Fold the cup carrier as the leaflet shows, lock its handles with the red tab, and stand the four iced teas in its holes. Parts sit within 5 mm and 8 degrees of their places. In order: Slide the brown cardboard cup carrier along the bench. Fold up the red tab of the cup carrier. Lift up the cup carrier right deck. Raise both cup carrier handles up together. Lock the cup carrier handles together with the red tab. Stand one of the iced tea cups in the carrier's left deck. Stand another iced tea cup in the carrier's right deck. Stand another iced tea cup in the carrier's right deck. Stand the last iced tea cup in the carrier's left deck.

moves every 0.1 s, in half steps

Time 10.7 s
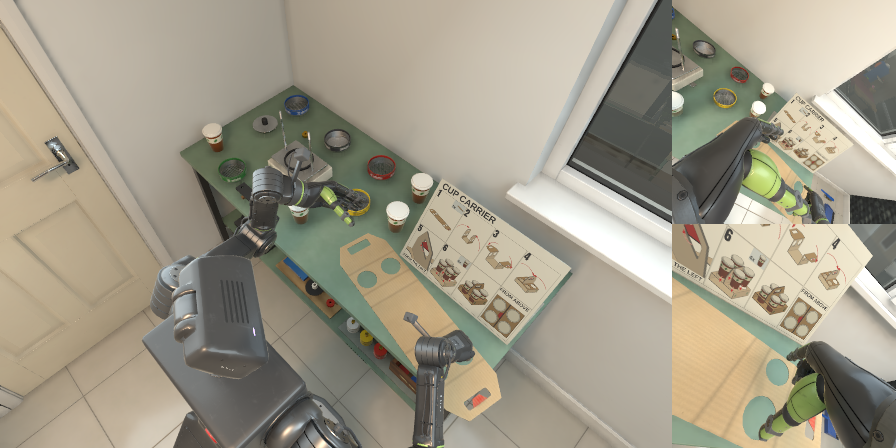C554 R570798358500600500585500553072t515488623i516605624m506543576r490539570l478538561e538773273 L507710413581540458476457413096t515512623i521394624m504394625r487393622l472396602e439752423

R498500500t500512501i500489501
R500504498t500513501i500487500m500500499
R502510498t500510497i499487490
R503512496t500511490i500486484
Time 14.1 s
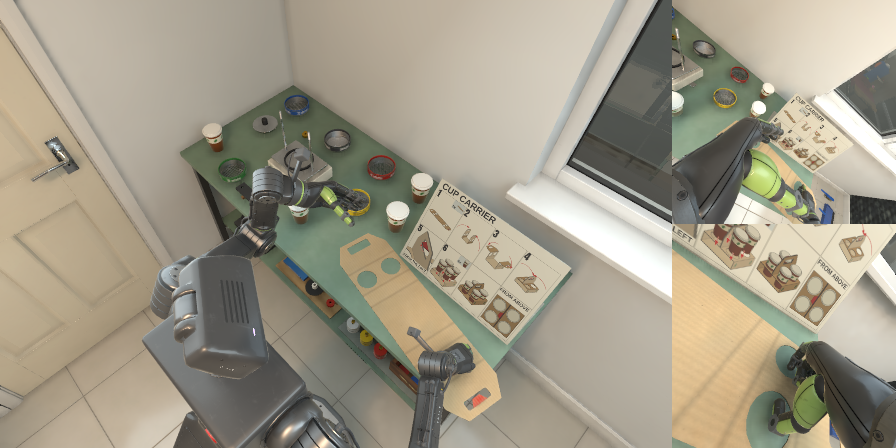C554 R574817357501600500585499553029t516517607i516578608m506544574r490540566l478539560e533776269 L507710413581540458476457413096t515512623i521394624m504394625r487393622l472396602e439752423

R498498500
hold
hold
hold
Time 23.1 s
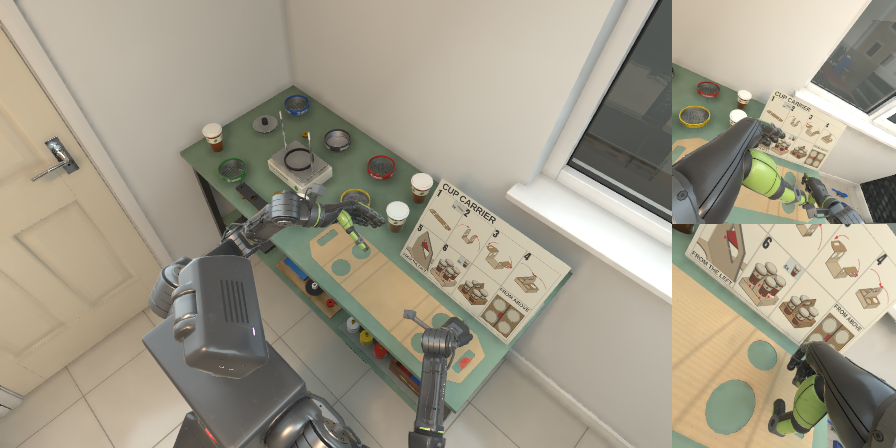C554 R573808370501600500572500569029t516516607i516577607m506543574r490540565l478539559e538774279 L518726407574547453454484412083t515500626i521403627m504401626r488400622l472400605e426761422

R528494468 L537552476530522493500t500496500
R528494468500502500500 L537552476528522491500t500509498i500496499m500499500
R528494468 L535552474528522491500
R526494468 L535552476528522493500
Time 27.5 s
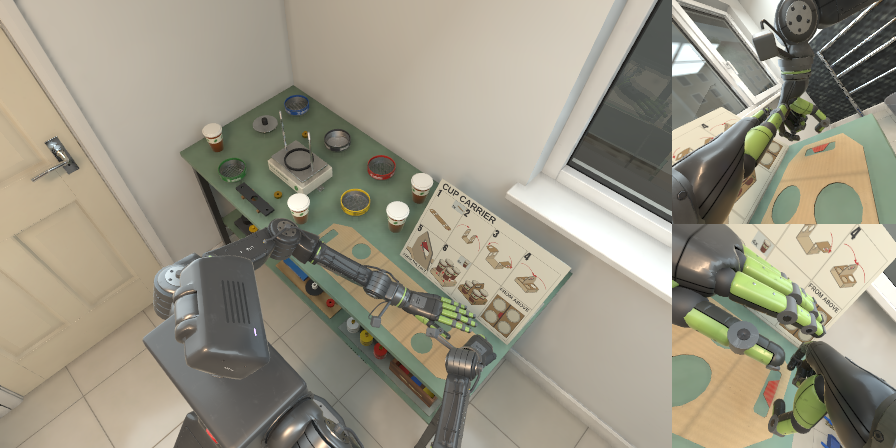C554 R585806358500600500573500568029t516516607i516577607m506543574r490540565l478539559e542769269 L568797375555581478425559530029t560398575i527357598m504351606r483355598l461381590e457745416

Lt494521512i490555530m500567517r502549522l502521513
Lt483534512i492581523m501597486r506591503l510561511
Lt471543502i497569508m502579459r507590464l515576481
Lt472537494i501543497m501538457r505553451l512555459
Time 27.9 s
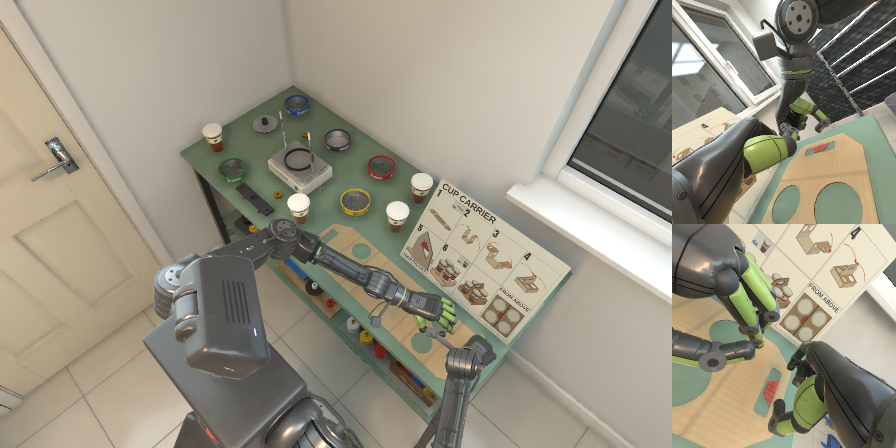C554 R585806358500600500573500568029t516516607i516577607m506543574r490540565l478539559e542769269 L568797375554581478425559530000t542430588i516435628m505448600r488446604l469441599e457745416

Li501515497m501509479r502515467l508521464
Lt489513498i500504499l504502484
Lt497503499i500504499m501500495r500500494l502500494
L499500496t498502499i500503499r500500495l501500496
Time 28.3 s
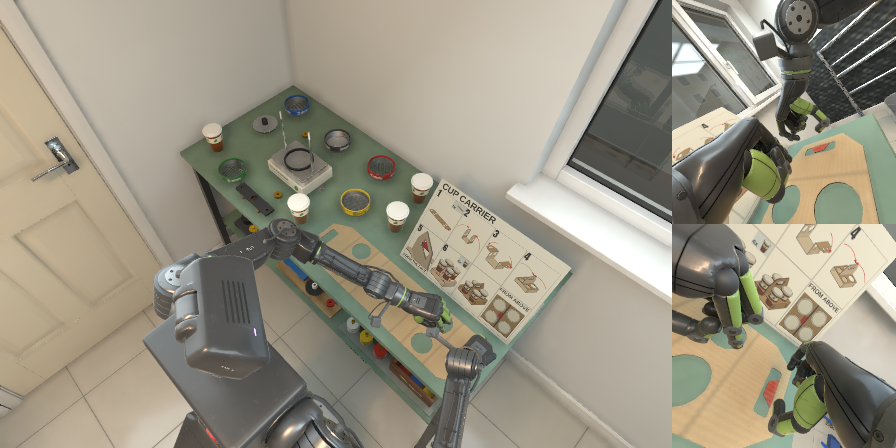C554 R585806358500600500573500568029t516516607i516577607m506543574r490540565l478539559e542769269 L568797375555581478425559530000t523454582i517449625m506457579r490460571l478462563e457745417

R496500499 L504504491t499501498
R496504499 L513512484
R498506500 L521522475t499501499
R498508500 L526526470t499500500
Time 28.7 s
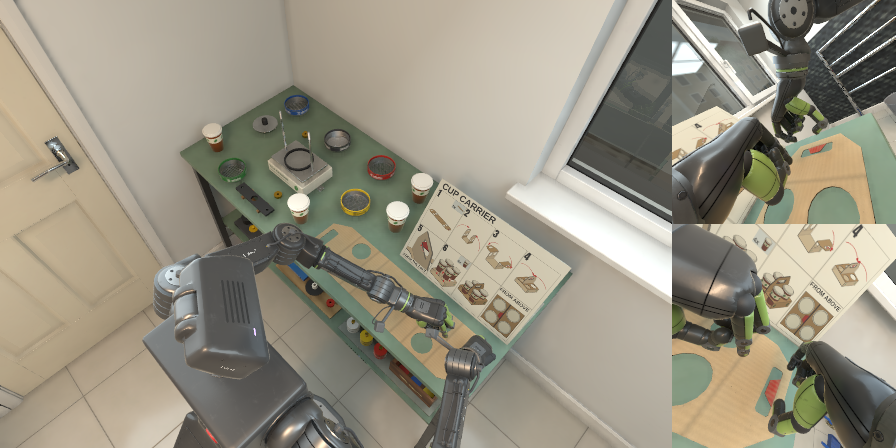C554 R585808358500600500573500568029t516516607i516577607m506543574r490540565l478539559e541769269 L571801372554581478425559530000t522456580i517452625m507456575r490460566l478462560e461746412

R498510500 L525530472
R498510500 L520530479
R496508499 L511528486e517518462
R496506499 L501524492e507520473
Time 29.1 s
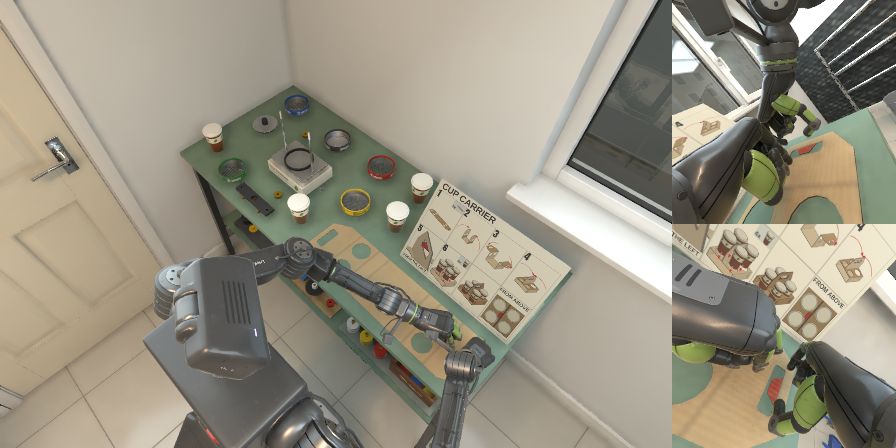C554 R585810357500600500573500568029t516516607i516577607m506543574r490540565l478539559e541770269 L576808367554581478425559530000t521456580i517452625m507456575r490460566l478462560e467749403

R496504499 L498516498e505514483
R498502500 L496508499e504508489
Le503502494
hold
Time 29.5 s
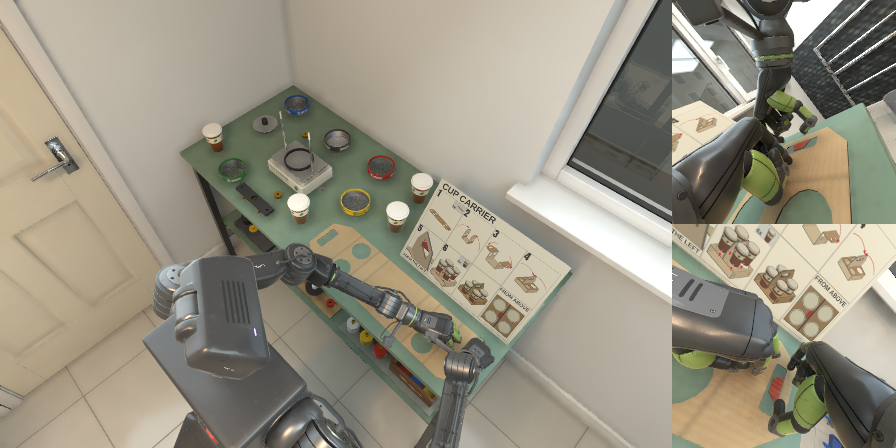C554 R585811357500600500573500568029t516516607i516577607m506543574r490540565l478539559e540770269 L576811367555581478425559530000t521456580i517452625m507456575r490460566l478462560e467751401

L498498500
hold
hold
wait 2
L498502500
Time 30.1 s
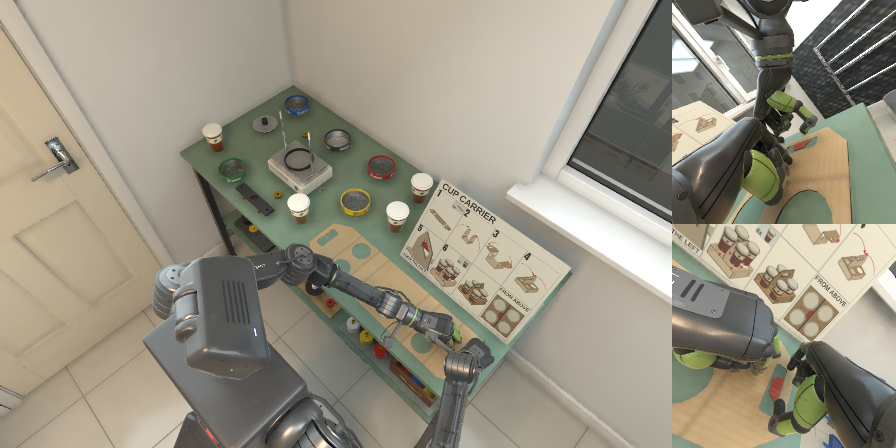C554 R585811357500600500573500568029t516516607i516577607m506543574r490540565l478539559e540770269 L576811367555581478425559530000t521456580i517452625m507456575r490460566l478462560e467751401

L500508500
L500510498
L500512500i500501500
L498514502
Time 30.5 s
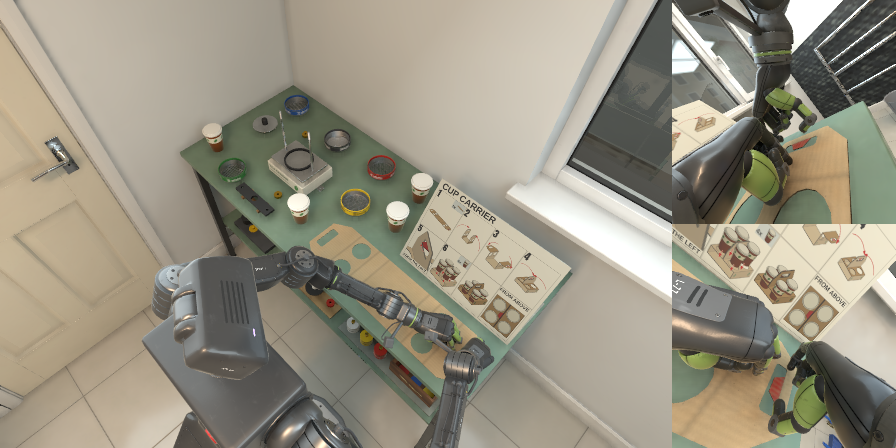C554 R585811357500600500573500568029t516516607i516577607m506543574r490540565l478539559e540770269 L577812367555580477425560530000t521456580i517453624m507456575r490460566l478462560e469751398

Li500499500
L496516501502500502500
L493518503
Li500498501
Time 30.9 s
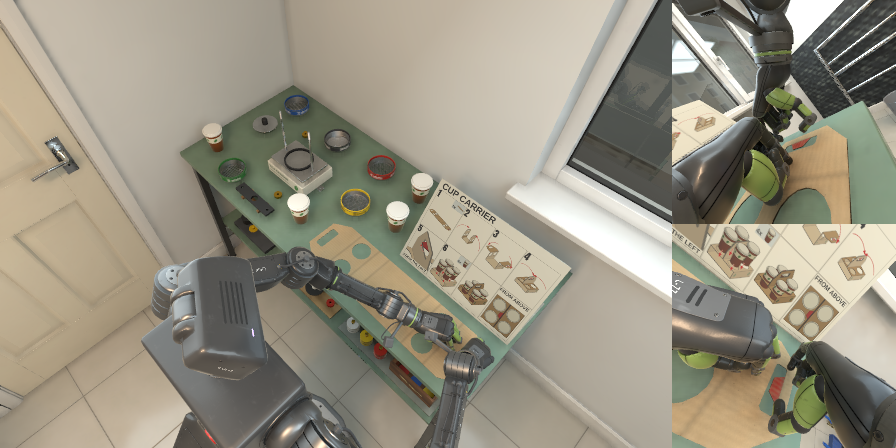C554 R585811357500600500573500568029t516516607i516577607m506543574r490540565l478539559e540770269 L577812367555580477426560530000t521456580i517453624m507456575r490460566l478462560e469751398

L491518503
L491518503
L491520503i500501500
L491518503i500503499
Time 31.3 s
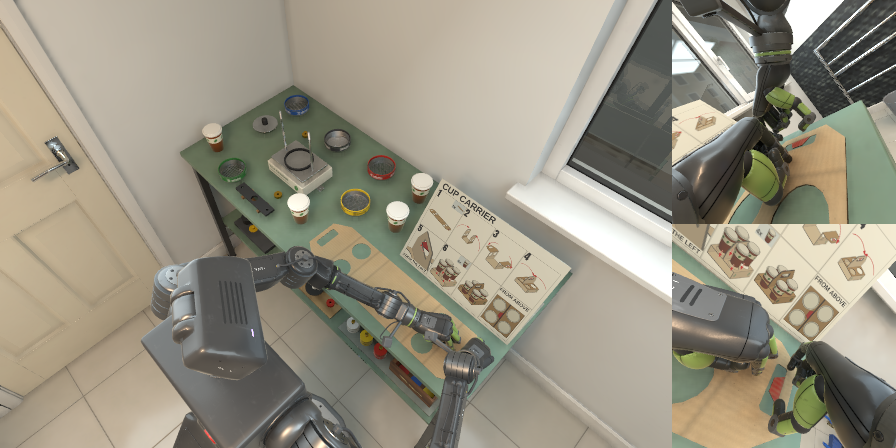C554 R585811357500600500573500568029t516516607i516577607m506543574r490540565l478539559e540770269 L576812367555580477426560530000t521456580i517449626m507456575r490460566l478462560e468751399

L491518503
Li500504499
L495518503i500505499
Li501506498
hold
R498500502 Li501509497
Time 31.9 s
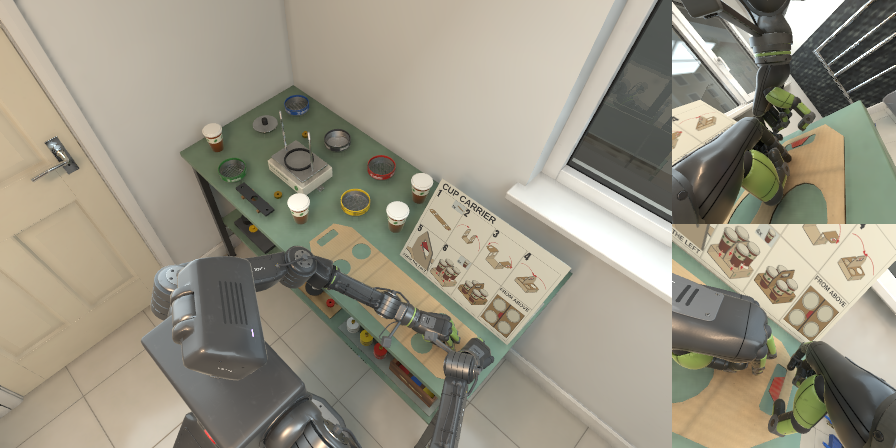C554 R585811357500600500573500568029t516516607i516577607m506543574r490540565l478539559e540770269 L576812367555580477426560530000t521456580i516448626m507456575r490460566l478462560e468752399

R498504502 Li502510497
R498508500 L495520503
R498510500 Li501508497
R498510502 Li501509497
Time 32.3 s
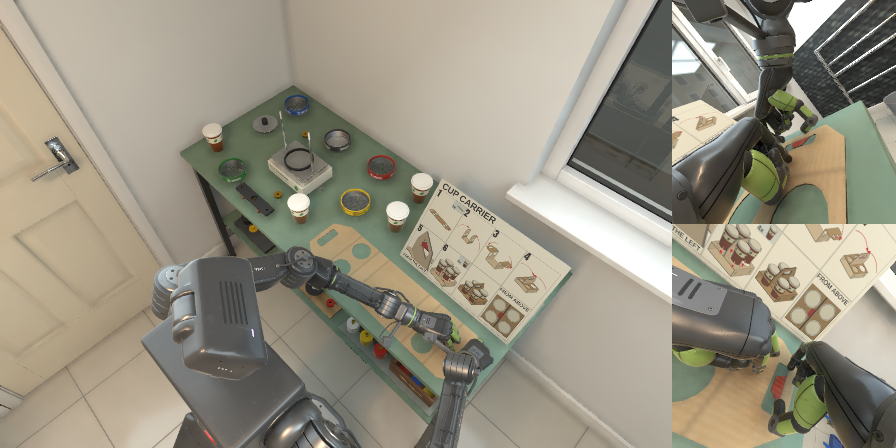C554 R585813357500600500573500568029t516516607i516577607m506543574r490540565l478539559e540771269 L576812367556580477426560530000t521456580i517449625m507456575r490460566l478462560e468752399

R498510502
R498508500 Li501509497
R498508500
R498508502 Li502510496
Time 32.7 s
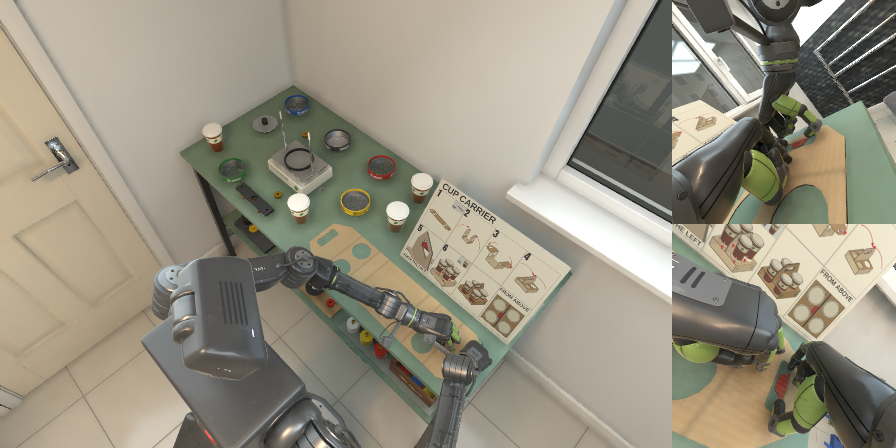C554 R584815357500600500573500568029t516516607i516577607m506543574r490540565l478539559e539771269 L576812367556580477426560530000t521456580i517450625m507456575r490460566l478462560e468751399

R498506502
R500506502 Li502511496
R500506500 Li501510496
R498498500 Li501511496
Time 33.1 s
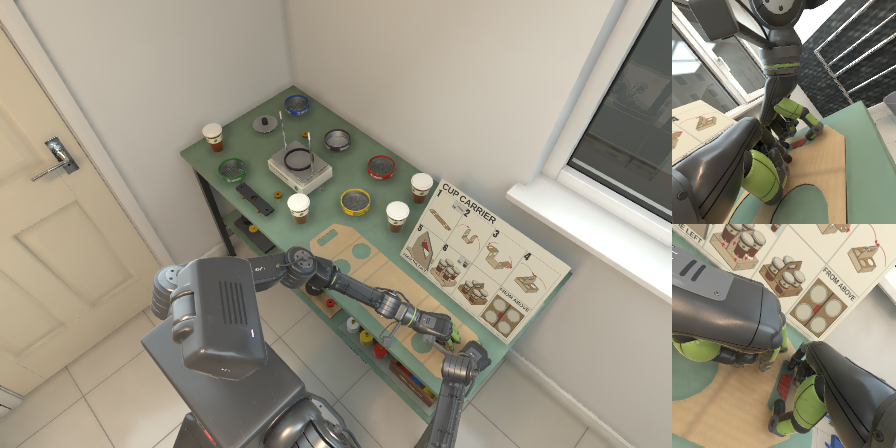C554 R584816357500600500573499568029t516516607i516577607m506543574r490540565l478539559e539772269 L576812367556580477426560530000t521456580i517450625m507456575r490460566l478462560e468752399

L493522503i502511496
hold
Li502511496
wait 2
Rt500502500i500497501
R500498500t501505499i501495500 Li502512495
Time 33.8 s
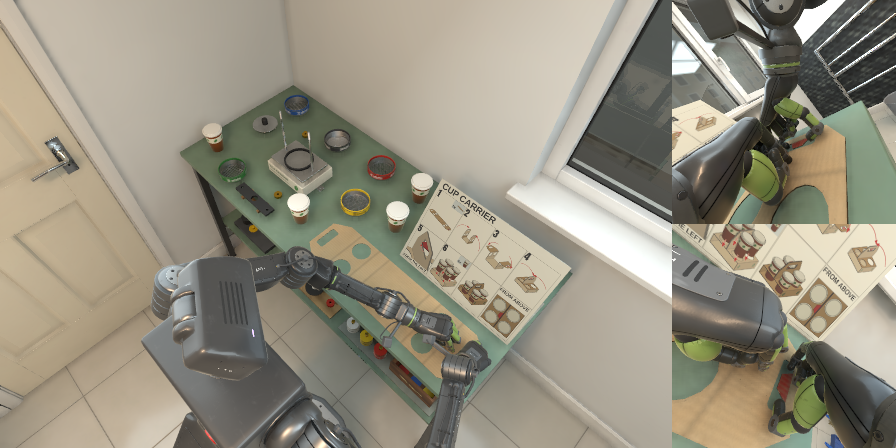C554 R584816357500600500573500568029t516516607i516577608m506543574r490540565l478539559e539772269 L576812367556580477426560530000t521456580i517451625m507456575r490460566l478462560e468752399

Rt501505500
Rt501505500i501495500
Ri500495500 Li502513495
Ri499500500
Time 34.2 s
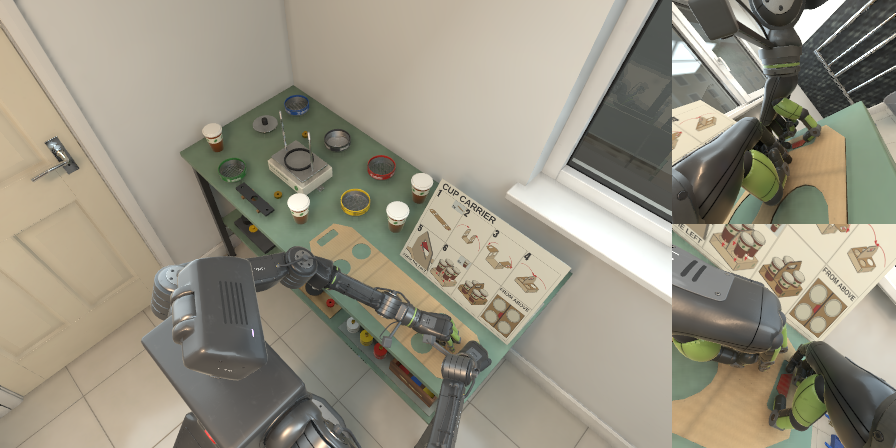C554 R584816357500600500573500568020t517522607i517572608m506543574r490540565l478539559e539772269 L576812367556580477426560530000t521456580i517450625m507456575r490460566l478462560e468752399

R498500500t500501500i500501500 Li503514494
Rt499498499i500497499
Rt500500499i501494498m500500497r500500497l501500498 Li502514494
R498500500t500499499i501496499 L491524496
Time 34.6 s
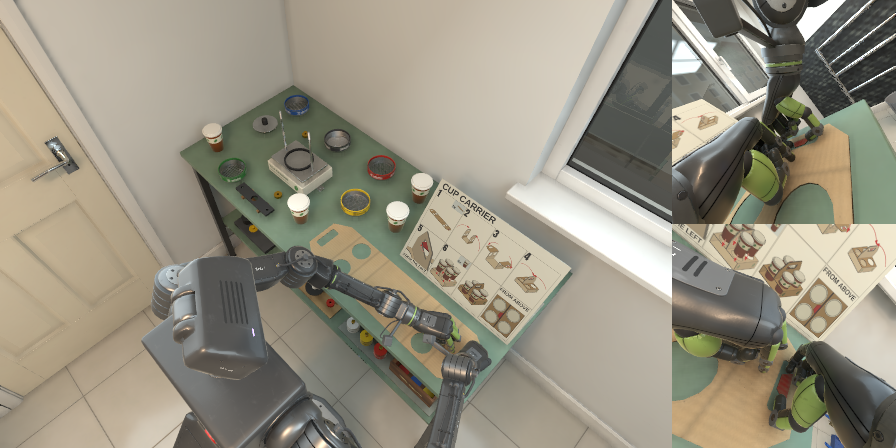C554 R584817358500600500573500568021t516522606i517571608m506543574r490540565l479539559e539772269 L577812368556580477426560529000t521456580i523450626m507456575r490460566l478462560e468751399

R498502500t500501500m500500497r500500497l501500497
Ri501497500m500500497r500500497
Rt500502500i500496500m500500497l500500498 Li496515493
Rt500503499i500495499m500500497r500501498l500501498
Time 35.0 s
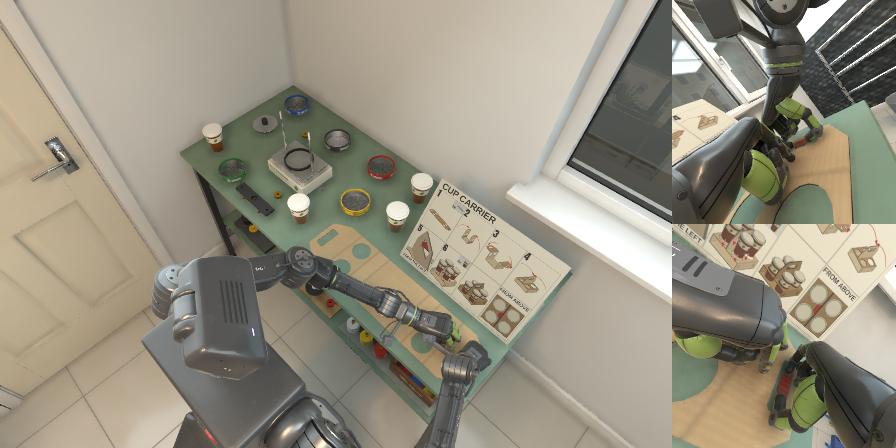C554 R584817358500600500573499568020t517522606i517570608m506544569r490540561l479540555e539772269 L576812367556580477426561529000t521456580i521451625m507456575r490460566l478462560e468751399

Rm500500497r500501498 Li498516493
Rm500500497r500501498l500501498 Li500516493
Rm500501498r500501498 Li503516493
Rm500501498l500501498
R498504498r500501499
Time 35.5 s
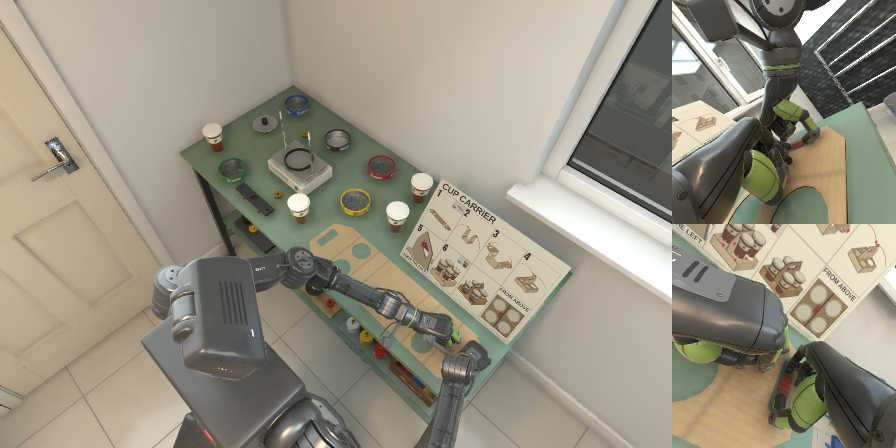C554 R584817358500600501573499568020t517523606i517570608m506544565r490542558l478541553e539772269 L576812367556580476426561530000t521456580i517452625m507456575r490460566l478462560e468751399

hold
R498502498
hold
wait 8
R498496500
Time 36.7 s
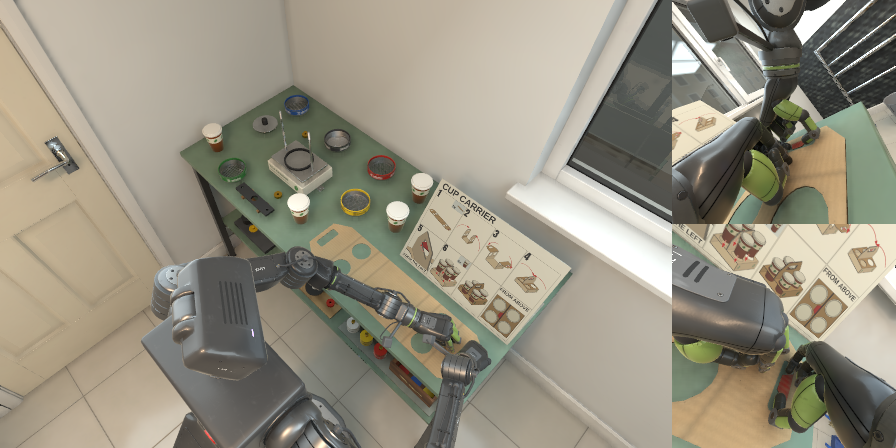C554 R584817358500600501573499568019t518523606i517570608m506545565r490542558l478542552e539772269 L576812367556580476426561530000t521456580i517452625m507456575r490460566l478462560e468751399

R498494498
R500492498t498502499i501494498
R500490498
R500490498500500500500
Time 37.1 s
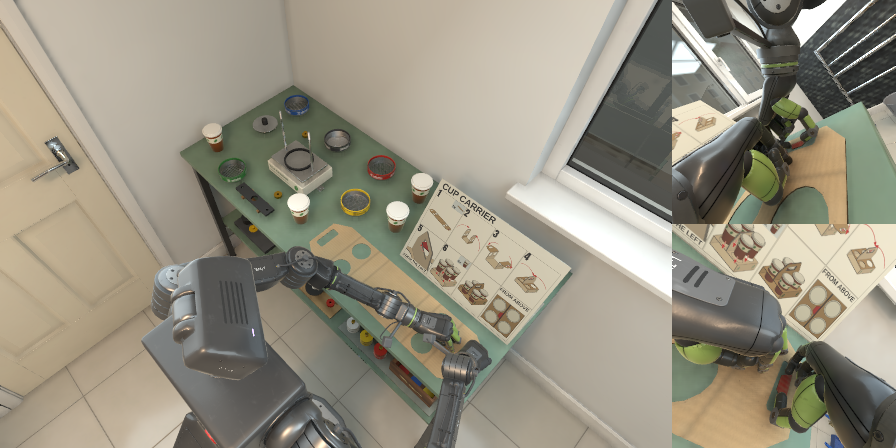C554 R584815357500600500573500568016t516525605i518566607m506545565r490542558l478542552e539772269 L576812367556580476426561530000t521456580i517452625m507456575r490460566l478462560e468751399

R503492496502500502500t501502500i501495499
R502494498505500505500t501502500i500497500
R502496500507500507500t501504501i500497502m500499510r500498508l501497508
R500498500t501504501i500497502
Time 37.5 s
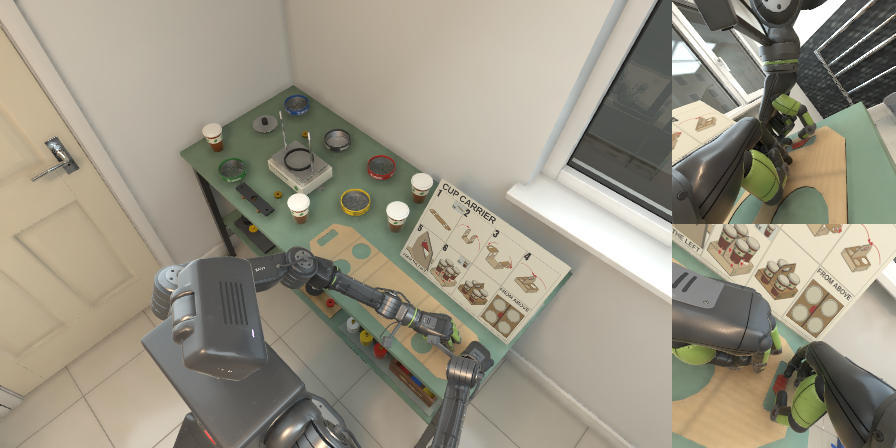C554 R585815357496600504573500568010t517528606i518562607m506543570r490541562l479539556e539771268 L576812367556580476426560530000t521456580i517452625m507456575r490460566l478462560e468751399

Rt500504501i500496501
Rt501504500i501495500
Rt500504500i501495500
Rt500504500i500495500
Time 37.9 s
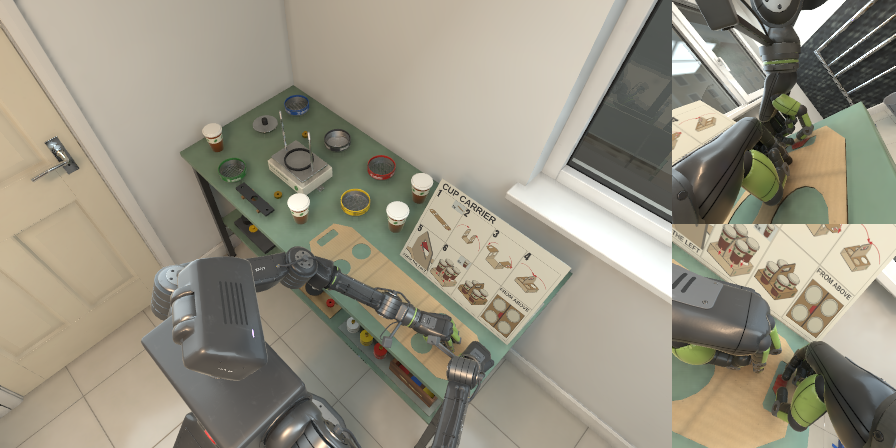C554 R585815357496600504573500568003t518533606i519557608m506543574r490540566l479538560e539771268 L576812367556580476426561530000t521456580i517452625m507456575r490460566l478462560e468751399

R500496498507500505500t500503500i500495500
R503496496514500511500t500503500i501495500
R503498494518500515500t500503500
R503498494519500518500t500499499i500499499
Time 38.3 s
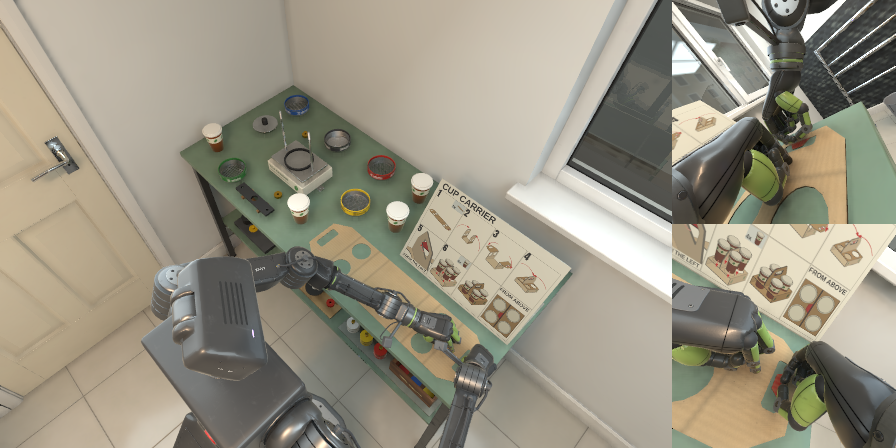C554 R585814356487598514573500568000t518536607i520552608m506544574r490540566l479539560e539770265 L576812367556580476426560530000t521456580i517452625m507456575r490460566l478462560e468751399

R505496495521500520500t500502498i500497498m500500498r500500499l500501498
R505496493523500520500t500503498i500496497m500500497r500500497l500500497
R505496493523500520500i501496498m500500497l501500497
R505498493521500520500m500500497r500500497l501500497
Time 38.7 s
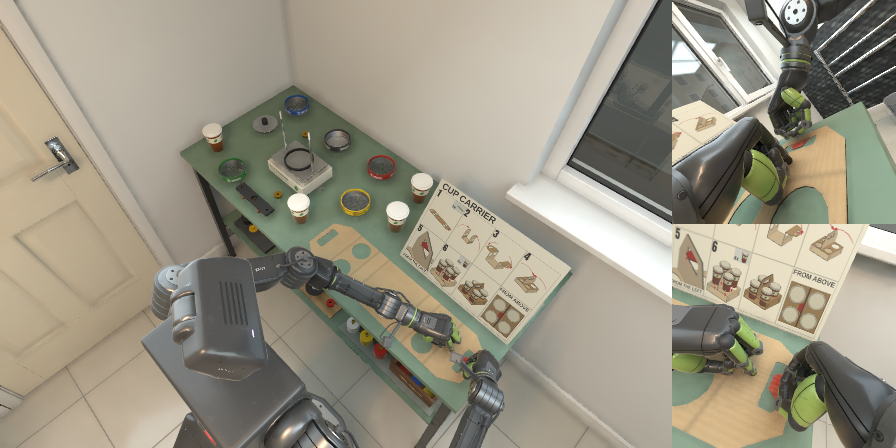C554 R586813355473591530573499568000t517537605i520549606m506544571r490540563l479539557e539769261 L576812367556580476426560530000t521456580i517452625m507456575r490460566l478462560e468751399

R505502493516500515500t500501500i500499500m500500497r500500497
R505502493512500510500m500500497l500501498
R505502497507500505500t500502500m500500497r500501498
R505504497502500502500m500500499
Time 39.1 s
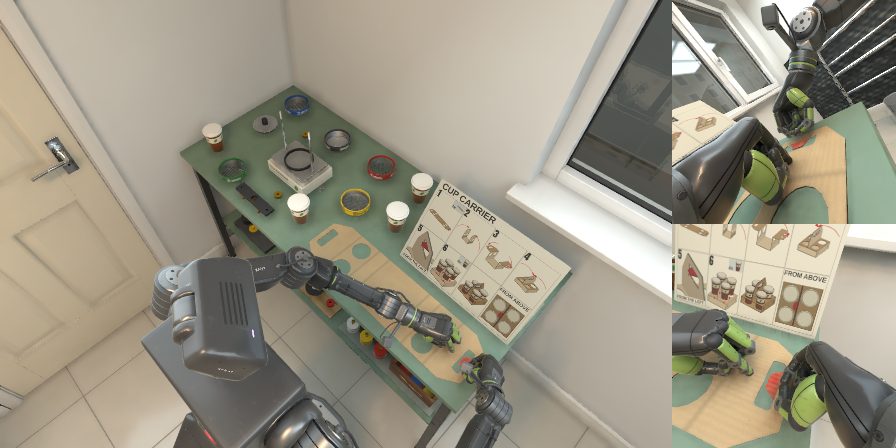C554 R587814354467587538574499568000t517538606i520549607m507544568r491541560l479540555e538769260 L576812367556580476426560530000t521456580i517452625m507456575r490460566l478462560e468751399

R502504498
R500504498
Rr499500500
R500500500
Li504516493
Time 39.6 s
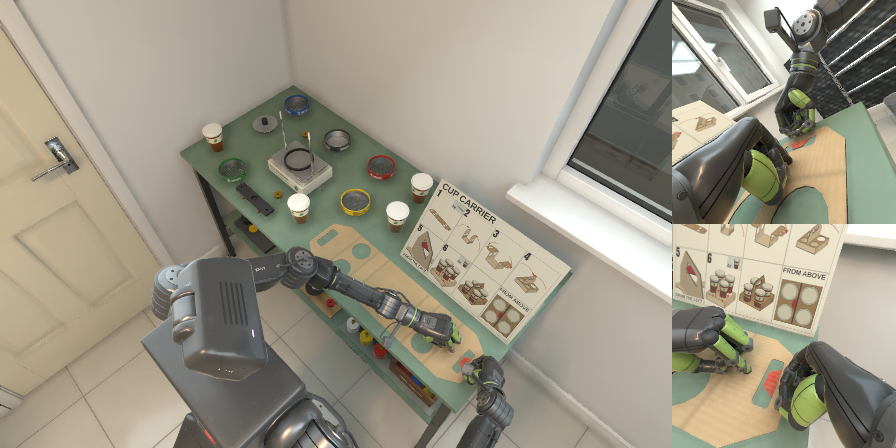C554 R588815354467587537574499568000t517538606i519550607m507544568r490541560l479540555e538769260 L576812367556580476426560530000t521456580i517452624m507456575r490460566l478462560e468751399

hold
hold
Li504515493
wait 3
R500494502t500499500i500502500m500500501r500500501l500500501
R497490504498500498500t499492502i498512502m500500502r500500502l500500502
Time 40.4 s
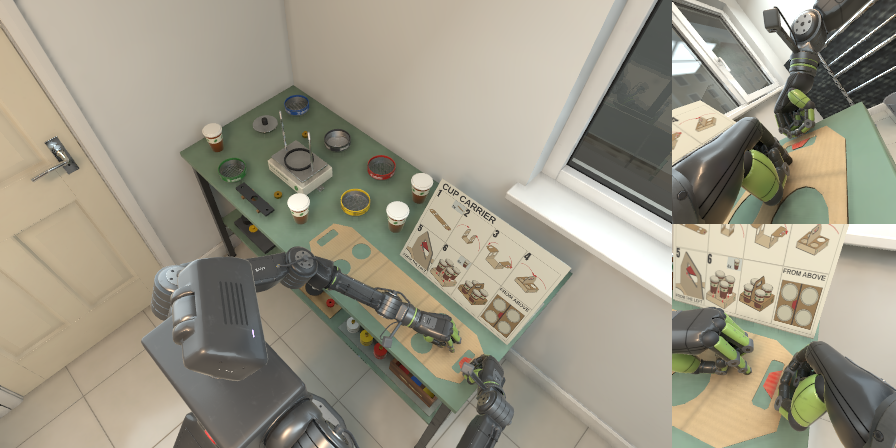C554 R588814354467587537574499568000t517537606i519551607m507544568r490541561l479540555e538769261 L576812367556580476426561530000t521456580i517452624m507456575r490460566l478462560e468751399

R495486503493500495500t498483502i497522501r500499505l500499504
R493486505488500490500t497481501i497523500m500500502l500499504
R492488509484500485500t499487500i498516499m500500502
R492492511481500482500t500493499i499508499m500500504r500500502
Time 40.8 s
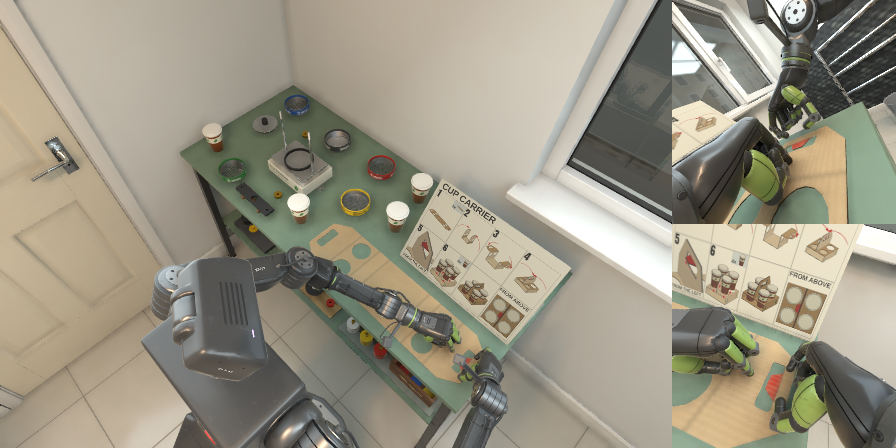C554 R587812355475593528573500568027t515518607i516576608m507544571r490540565l478539559e540768261 L576812367556580476426561530000t521456580i517452625m507456575r490460566l478462560e468751399

R490494510479500482500
R490494510479500482500
R490496510481500480500
R490496510481500480500
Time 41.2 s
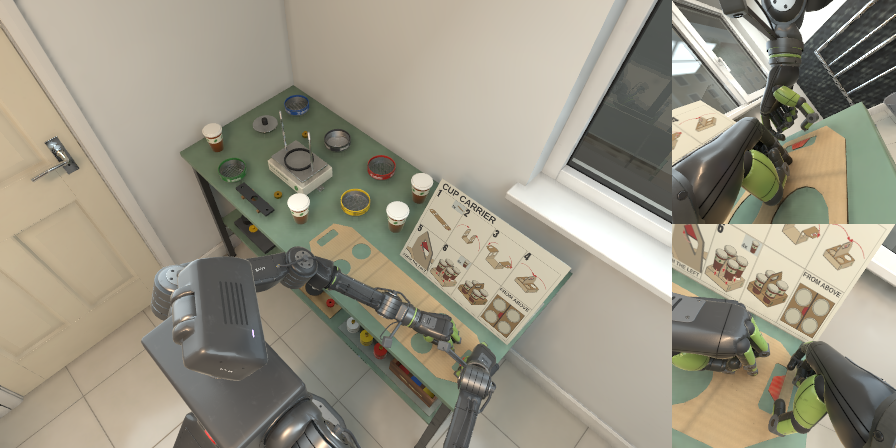C554 R585812356488598513573499568029t516516607i516578607m507544574r490540566l478539560e540769264 L576812367556580476426561530000t521456580i517452625m507456575r490460566l478462560e468751399

R490496510481500482500 Li504516493
R492496511480500484500
R493496507486500487500
R495496505492500490500
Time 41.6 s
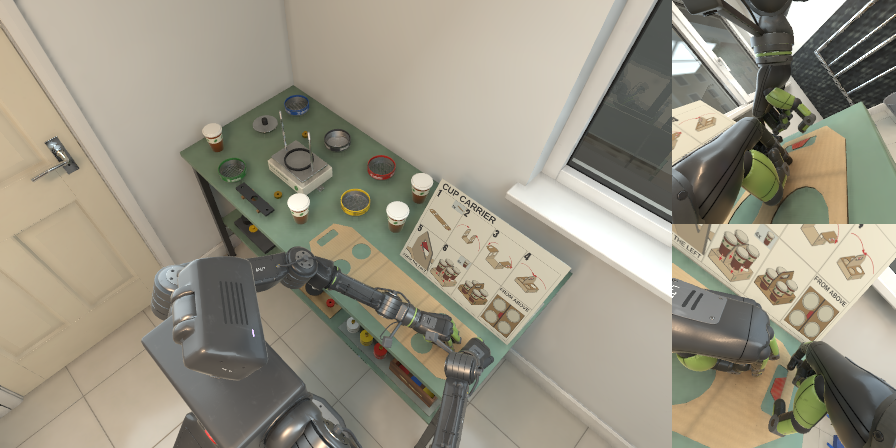C554 R584811358499600501573500568029t516516607i516578607m507544574r490540566l478539560e541770268 L576812367556580476426561530000t521456580i517453624m507456575r490460566l478462560e468751399

hold
Li504515493
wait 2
R498500502
R498506502
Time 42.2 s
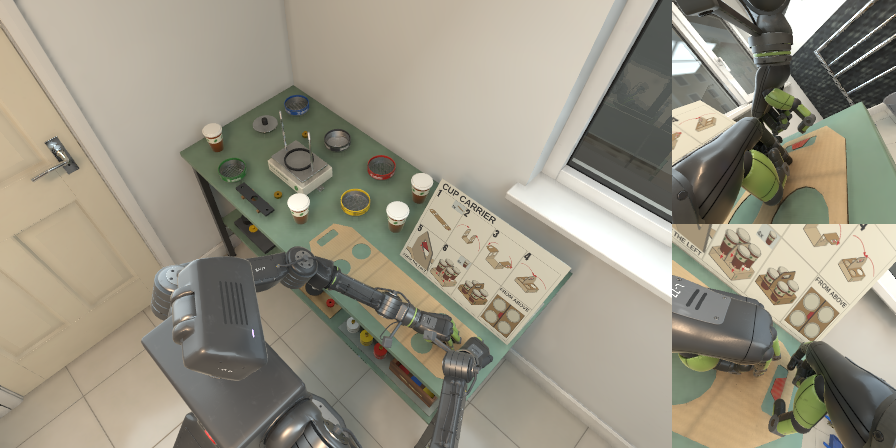C554 R584811358500600501573500568029t516516607i516578607m507544574r490540566l478539560e541770269 L576812367556580476426561530000t521456580i517452624m507456575r490460566l478462560e468751399

R498510502
R496510501500498498500
R496510501
R498510502500500498500 Li503515493
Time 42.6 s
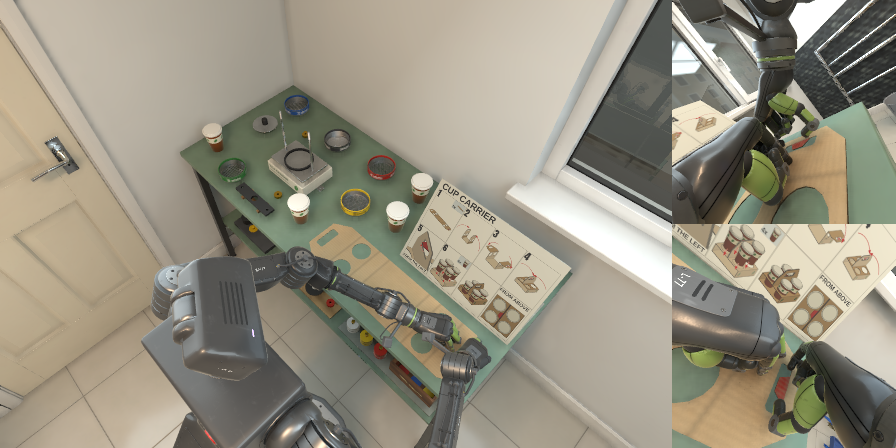C554 R584814358501600501573499569029t516516607i516578607m507544574r490540566l478539560e540771269 L576812367556580476426561530000t521456580i517452624m507456575r490460566l478462560e468751399

R500510500
R498508500
R498506502
R500506502
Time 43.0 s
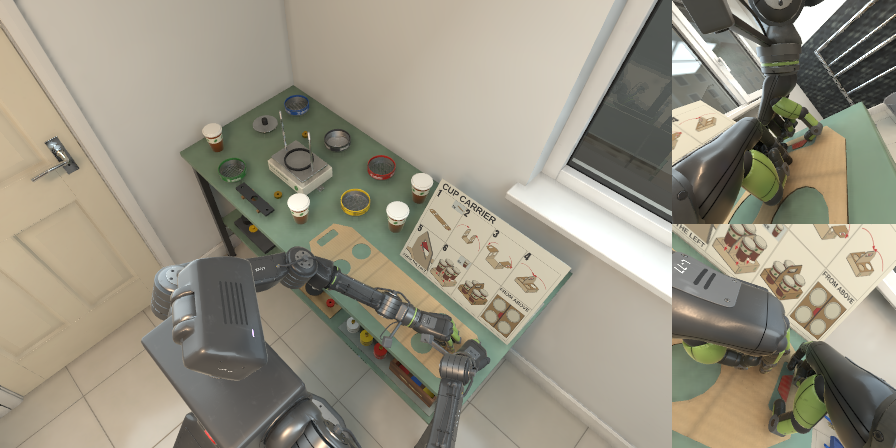C554 R584816358501600501573499568029t516516607i516578607m507544574r490540566l478539560e539771269 L576812367556580476426561530000t521456580i517452625m507456575r490460566l478462560e468751399

R500506502
R498506500
R500498500t501500500
R500498500
